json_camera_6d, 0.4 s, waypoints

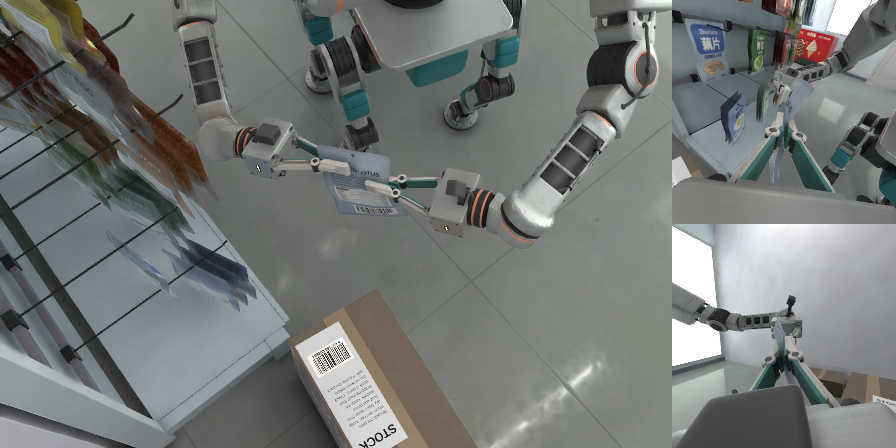R 12 -105 1269, 89 23 -39, -41 77 -49, 2. L 71 -72 1270, -88 -24 40, 39 -85 35, 1. Camera 1798, -1 -38 -93
{"right": {"position": [0.012, -0.105, 1.269], "rotation": [-0.184, -0.595, -0.782, -0.413, 0.769, -0.487], "gripper": 0.002}, "left": {"position": [0.071, -0.072, 1.270], "rotation": [-0.260, -0.462, -0.848, 0.389, -0.854, 0.346], "gripper": 0.001}}

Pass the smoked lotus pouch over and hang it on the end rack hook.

{"right": {"position": [0.012, -0.105, 1.269], "rotation": [-0.184, -0.595, -0.782, -0.413, 0.769, -0.488], "gripper": 0.002}, "left": {"position": [0.071, -0.072, 1.269], "rotation": [-0.260, -0.462, -0.848, 0.389, -0.854, 0.346], "gripper": 0.034}}
